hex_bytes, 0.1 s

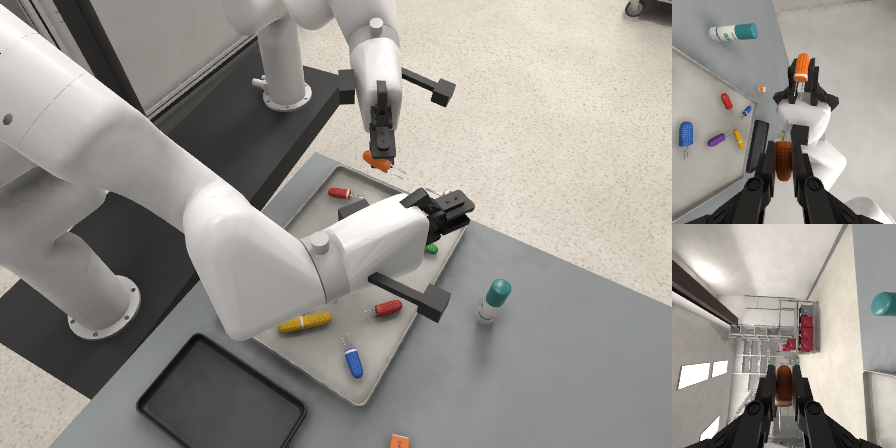R 118 419 315, 90 2 44, 0 100 -6, 17. L 48 420 432, 2 25 -97, 0 -97 -25, 17. Camera 1465, -3 81 59, 100 3 0

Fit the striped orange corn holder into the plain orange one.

7E37FE80A815812826FF4819809828737802805FF3
